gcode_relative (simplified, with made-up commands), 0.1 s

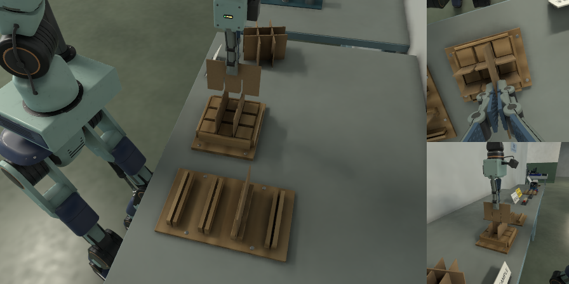R 429 215 188, 0 0 -100, -24 97 1, 2. Camera 722 -378 697, -33 55 -76, 88 48 -3

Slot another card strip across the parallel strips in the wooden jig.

G91 G1 X0.2 Y-0.4 Z-8.5 A0.0 B0.0 C0.0 S0.0
